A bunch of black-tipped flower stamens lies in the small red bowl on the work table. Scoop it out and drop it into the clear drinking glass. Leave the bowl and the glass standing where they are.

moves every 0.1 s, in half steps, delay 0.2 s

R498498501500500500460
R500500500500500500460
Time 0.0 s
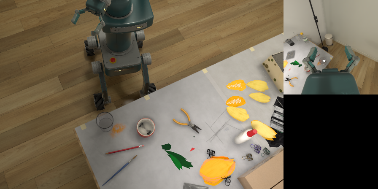C567 R470662372459525413410499543070

R505506497501500498460
R510514494504500495464
R515524492504500493500
R525536486506500491500
R535552478509500488500
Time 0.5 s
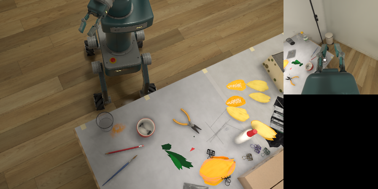C567 R472665371459528413410501543022

R542566474512502487500
R547574471514504487500
R550578470514504487500
R552580470514506485500
R552580470514506487500
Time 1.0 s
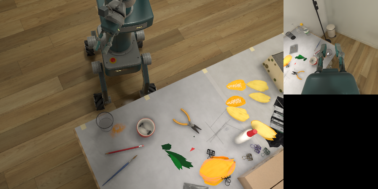C567 R483682365461541418411506545023

R552578470513508489500
R550578470513508489500
R550578470513508491500
R552578470511510491500
R552578470510512492500
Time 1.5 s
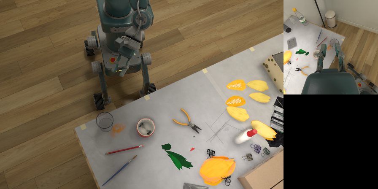C567 R498705356460556427415509553023

R552580470510512494500
R552578470508512494500
R552578470506512493500
R550576470504514493500
R550578470504514493500
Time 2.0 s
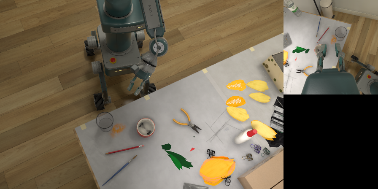C567 R513728348456564437423509563023

R550576470504514495500
R547572471502514494500
R542566474500514494500
R534552480499510496500
R525536486499508498500
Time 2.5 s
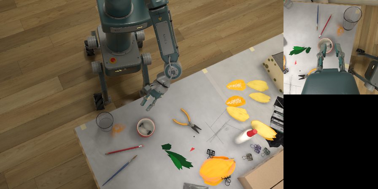C567 R527750339452569446433511573023

R517524492499506498500
R510514494
R503506497
R500500500501500498500
hold
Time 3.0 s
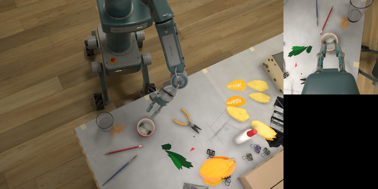C567 R533759336450569448438512577023

hold
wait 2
R495494503
hold
hold
R498496501
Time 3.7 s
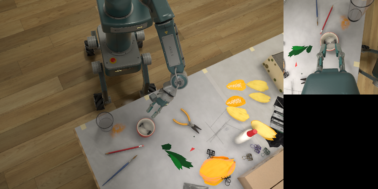C567 R533759336450570449438512577023

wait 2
R498496501499502498500
R498498499499504498500
R497502497500508494500
R495506496501514490500
R495508495500520485500
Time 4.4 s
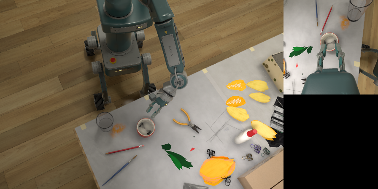C567 R533759336450570449440514579023

R496512493499526481500
R494514492499528479500
R492514490499530479500
R492514490501530480500
R494514490501528480500
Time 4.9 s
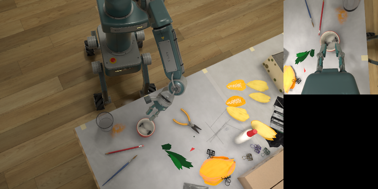C567 R532763334451577459459521589023

R494514492501528480500
R494514492502528478500
R494514490502528478500
R492514490502528478500
R494514490502528478500
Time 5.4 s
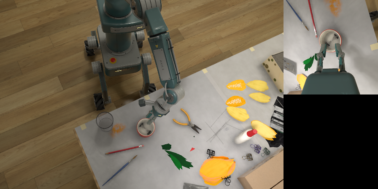C567 R531768331459588475493525597023

R494512490502528478500
R494514492504528478500
R494516492504528478500
R494518490504528478500
R496518491504528476500
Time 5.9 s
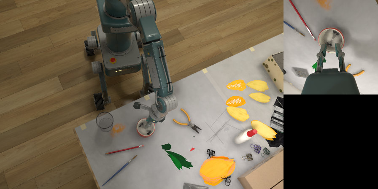C567 R530773328473595487524520595023

R496522493506526477500
R494528492508524479500
R495538496507522483500
R496542499506518485500
R498538501505512489500
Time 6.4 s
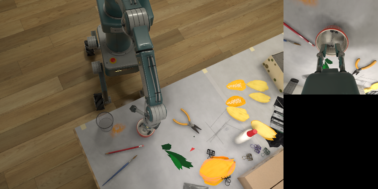C567 R529780325491600497550507586023

R498530501504506495500
R498518501
R498506501
R498502501
hold
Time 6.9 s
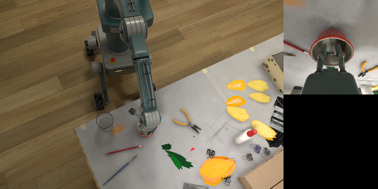C567 R529789325497600501557500582023

hold
R499504504500500500484
hold
hold
hold
R498502501
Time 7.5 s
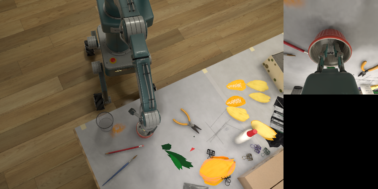C567 R529789325498600501558500582011

R498500501499500502496
R497492503
R499472504502500501500
R499448502
R495428503499498502500
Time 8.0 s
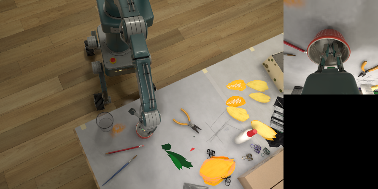C567 R529789325497600501558501582010

R489418503498494506500
R478420504496488514500
R467430506494482521500
R461446506493478527500
R459464507494478529500
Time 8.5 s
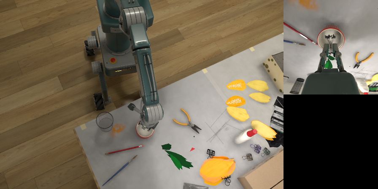C567 R526771325492600500554504584010

R459476507495478528500
R459482507495476526500
R459486507497474526500
R459490505499474527500
R459494505499472527500
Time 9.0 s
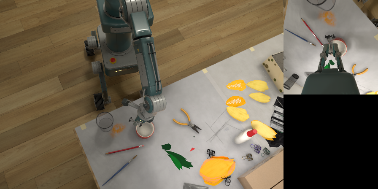C567 R515762326469594490531520593010

R461494508499472527500
R461496508500472525500
R461496508502472523500
R459498507504472524500
R459498507504472522500
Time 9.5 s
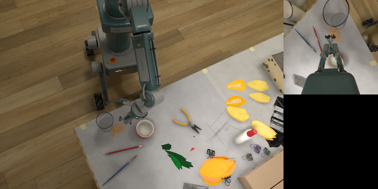C567 R505761328451584478500525597010

R459496507504470522500
R461496508504470522500
R461496508507472521500
R461496508507472521500
R461498506507472519500
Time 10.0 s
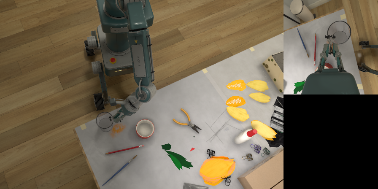C567 R494761329441574466468517593010

R463498507508472517500
R469498506507478514500
R478496504504484509500
R487496503502490507500
R491496502
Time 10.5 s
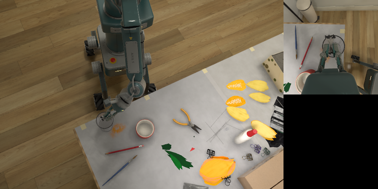C567 R484761331440566456443503582010

hold
R498496501500500500500
R499496502
hold
R499498502
hold
R499498502
R501498502
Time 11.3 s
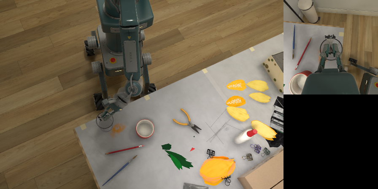C567 R482761331440565454439500580010

hold
hold
hold
R498500501
R498506501
R499518502
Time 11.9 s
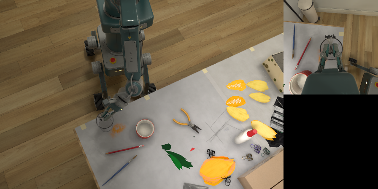C567 R482761331440565454439500580010

R500526500
R500530500
R499530502
R499520502
R499510502
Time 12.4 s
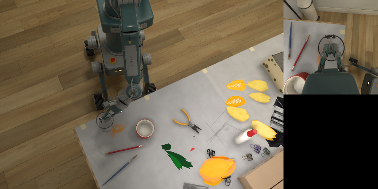C567 R482768331440565454439500580010

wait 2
R498498501
hold
R498496501500500500515
R499496502
hold
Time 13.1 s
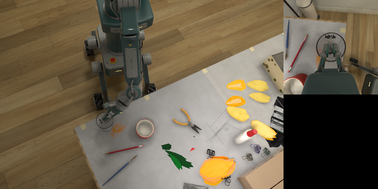C567 R482770331440565454439500580010

hold
hold
R499494502
R499488502
R501476504
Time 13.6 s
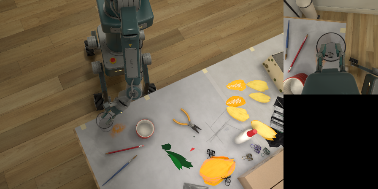C567 R482770331440565454439500580025

R506460508
R513444512498498499500
R520434518
R525430523499500502500
R525432523
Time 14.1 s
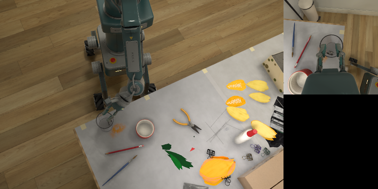C567 R484760333440564452439501579025

R521444520
R517458515498500499500
R510474509
R503486505
R499494502
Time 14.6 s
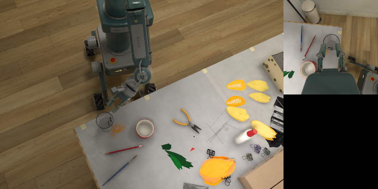C567 R491746338440563452438501579025

hold
hold
hold
hold
hold
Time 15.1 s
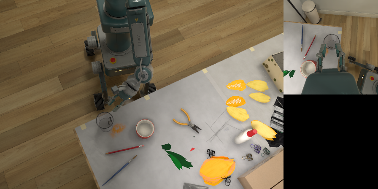C567 R491745338440564452439501579025

hold
hold
hold
hold
hold
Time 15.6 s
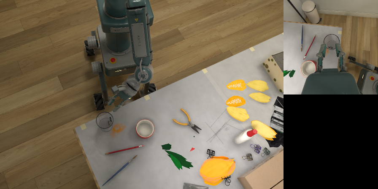C567 R491745338440564452439501579025

done
